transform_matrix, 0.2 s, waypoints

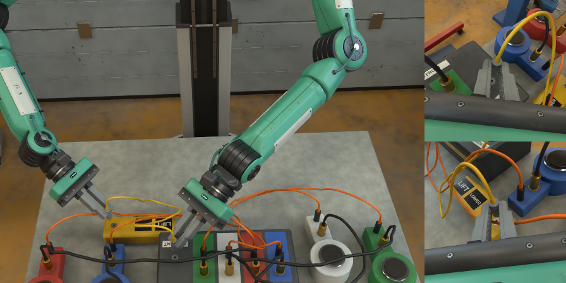R 621 -255 99, 49 70 -52, 82 -58 0, 12. L 739 -87 148, 55 -65 -53, -77 -64 -1, 12. Base. Camera 1355 -41 1108, -68 3 -73, 5 100 0
right matrix: 0.301 0.817 0.492 0.621 0.429 -0.577 0.695 -0.255 0.852 0.002 -0.524 0.099; gripper: 0.012
left matrix: 0.333 -0.767 0.549 0.739 -0.407 -0.642 -0.650 -0.087 0.851 -0.007 -0.526 0.148; gripper: 0.012
base: 0.000 0.000 0.000

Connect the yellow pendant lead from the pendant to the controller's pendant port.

right matrix: 0.298 0.816 0.496 0.623 0.431 -0.578 0.693 -0.253 0.852 0.007 -0.524 0.091; gripper: 0.000
left matrix: 0.330 -0.761 0.558 0.742 -0.404 -0.648 -0.645 -0.087 0.853 -0.013 -0.522 0.135; gripper: 0.000
